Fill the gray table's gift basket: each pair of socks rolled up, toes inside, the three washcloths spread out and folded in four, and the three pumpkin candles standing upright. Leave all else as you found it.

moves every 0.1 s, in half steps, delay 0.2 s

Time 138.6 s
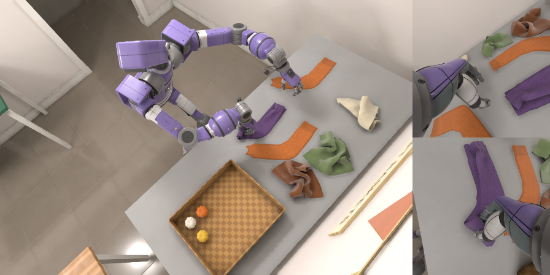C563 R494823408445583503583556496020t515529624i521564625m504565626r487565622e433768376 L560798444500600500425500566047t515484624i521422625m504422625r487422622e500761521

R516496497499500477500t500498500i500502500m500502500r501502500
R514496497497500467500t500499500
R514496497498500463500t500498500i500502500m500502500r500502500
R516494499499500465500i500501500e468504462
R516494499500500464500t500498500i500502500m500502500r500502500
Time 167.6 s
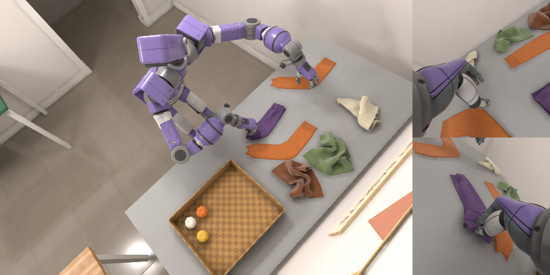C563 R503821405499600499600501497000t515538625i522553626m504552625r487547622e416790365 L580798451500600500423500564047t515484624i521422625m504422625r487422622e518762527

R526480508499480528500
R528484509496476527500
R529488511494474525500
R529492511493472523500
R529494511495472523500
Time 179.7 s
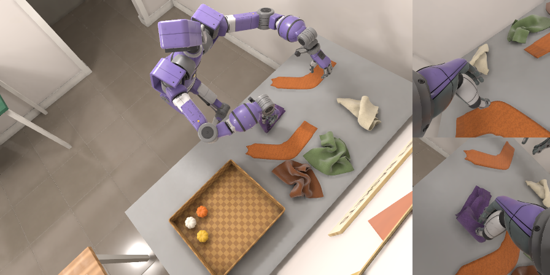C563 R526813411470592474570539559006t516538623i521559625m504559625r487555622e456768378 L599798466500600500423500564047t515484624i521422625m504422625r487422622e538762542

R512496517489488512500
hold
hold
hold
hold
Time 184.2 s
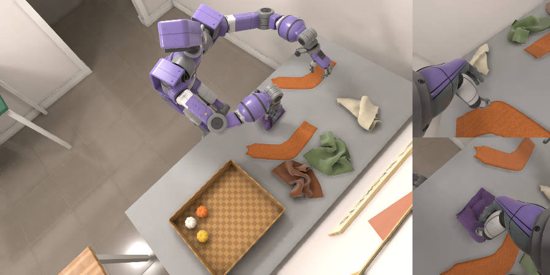C563 R529811415464585461557553563006t516538623i521559625m504559625r487555622e468764387 L599798466500600500423500564047t515484624i521422625m504422625r487422622e538762542

R518504521488482508500
R517506520490482508500
R517510520490486508500
R517512518491488505500
R517514518492488503500
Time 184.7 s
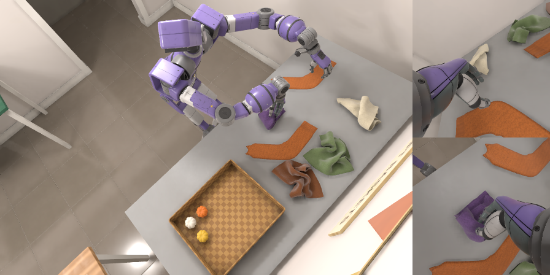C563 R534812420465577446542564564006t516538623i521559625m504559625r487555622e478762397 L599798466500600500423500564047t515484624i521422625m504422625r487422622e538762542

R516516516492490503500
R513518514494492502500
R511518513496494501500
R511520513498496501500e509498520
R510522511e508496518
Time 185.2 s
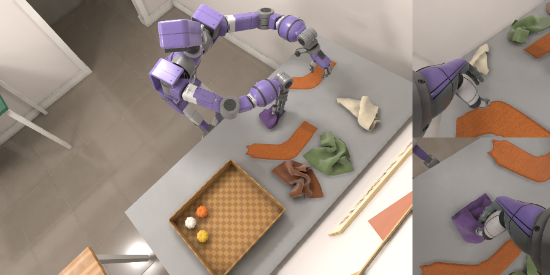C563 R538816424468571438533570563006t516538623i521559625m504559625r487555622e483762406 L599798466500600500423500564047t515484624i521422625m504422625r487422622e538762542

R510522509500498500500e510496518
R510520509e508500516
R506512506500498500500e504500511
hold
hold
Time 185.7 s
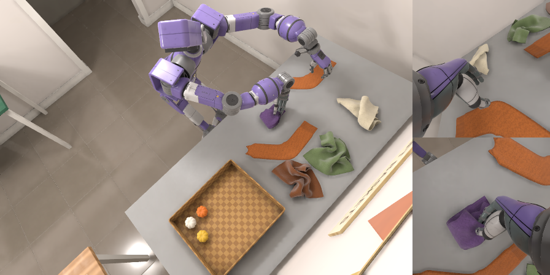C563 R541821427469571436531571563006t516538623i521559625m504559625r487555622e485761411 L599798466500600500423500564047t515484624i521422625m504422625r487422622e538762542

hold
hold
R500502500504500499500
R501502502506500498500i499495499
R501502502506500498500t500505498i499496499
R501502502506500498500t500504499
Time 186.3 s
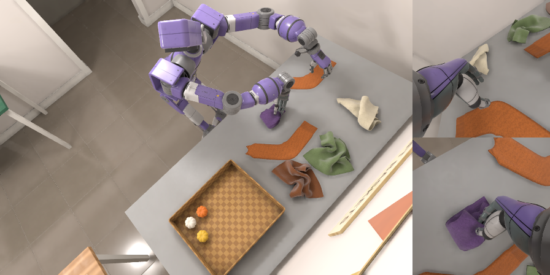C563 R541822427469571437531570564006t516538623i521559625m504559625r487555622e485761411 L599798466500600500423500564047t515484624i521422625m504422625r487422622e538761542

R500502500506500498500t500502499i500498499m500499500r500502500
R500502500508500497500t499497500i500501500m500502500r500506500
R501498504509500495500t499493501i500505501m500505501r500509500
R505490509513500494500m500504500r500506500
R506480513516500492500t500494501i500504500m500504500r500505500
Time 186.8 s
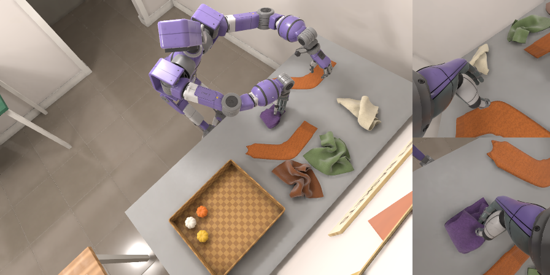C563 R541822428471576441533565568010t515535623i521560625m504560625r487559622e483763409 L599798466500600500423500564047t515484624i521422625m504422625r487422622e538761542

R506470513521502489500t500497500m500502500
R504464507527504487500
R502460499531508485500t500499500i500501500m500501500
R500460494530510483500
R497462492530510483500t500498500i500502500m500502500r500502500
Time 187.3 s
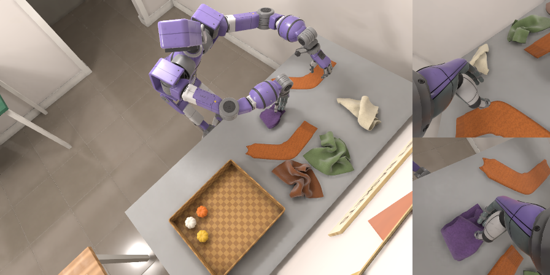C563 R543817431477586454539551577021t515529624i521564625m504565625r487565622e481762403 L599798466500600500423500564047t515484624i521422625m504422625r487422622e538761542

R490472484530512483500t500499500m500501500
R483484476528514482500t500498500i500502500m500502500e444520441
R478490472525516481500t500499500m500501500e436522441
R478490472526516483500t500498500i500501500m500502500r501502500
R478490472528516482500i500501500m500501500
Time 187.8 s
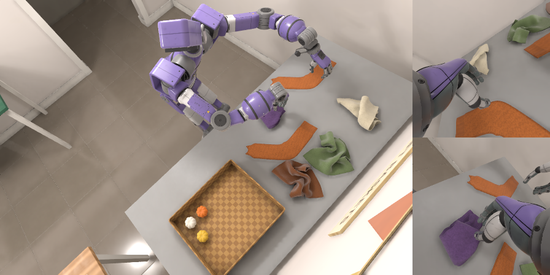C563 R542809429489597481553522582025t515527624i521567625m504567625r487567622e470766389 L599798466500600500423500564047t515484624i521422625m504422625r487422622e538762542

R478494472528516482500t500498500i500502500m500502500r500502500
R476496472523516482500
R472500474520516485500t500497500i500503500m500502500r500502500
R469504477514518487500i500502500
R468508479513518487500t500497500i500502500m500502500r500503499
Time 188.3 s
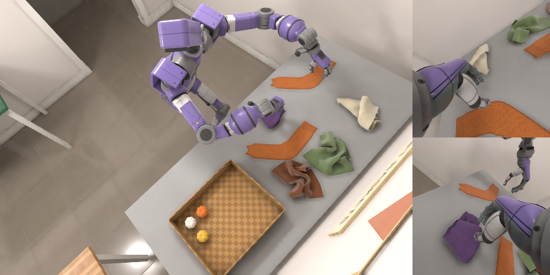C563 R536807421506600506567492574030t515525624i521569625m504569625r487570622e448775376 L599798466500600500423500564047t515484624i521422625m504422625r487422622e538761542

R465510478511520490500i500502500m500502500
R466512480511518490500i500501500
R479506488506510494500
R491504497503504497500
hold
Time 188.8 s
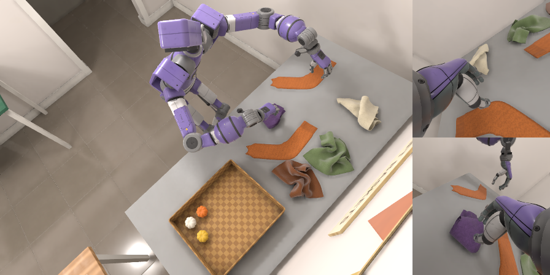C563 R529809417517598514576478562035t515522624i521572625m504572625r487573621e434778372 L599798466500600500423500564047t515484624i521422625m504422625r487422622e538761542

hold
R499514496508504491500t500498500i500502500m500502500r500502500
R494530496514510480500t500497500i500503500m500503500r500503500
R492538494516512478500i500503500
R493536498513510481500t501498500i500502500m500502500r500502500e458524506
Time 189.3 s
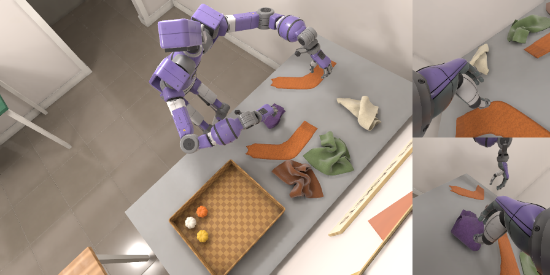C563 R528810416521596516576473559036t514521624i521573625m504573625r487573621e430780372 L599798466500600500423500564047t515484624i521422625m504422625r487422622e538761542

R497536499509508489500t501498500i500502500m500502500
R497538499503506497500i500501500
R499532498499504503500t500499500
R501530502494502508500t500501500r500499500
R503526503487502519500t500505500i500497500m500498500r500495500
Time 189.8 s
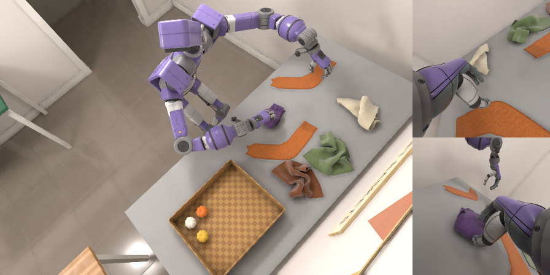C563 R527819415535591523576458549044t515518624i521576625m504576625r487577621e421786374 L599798466500600500423500564047t515484624i521422625m504422625r487422622e538762542

R505522503483500525500t500501500i500498500r500499500
R504512501487500519500t500503500i500498500r500495500
Rt500499500r500502500
hold
Ri500501500
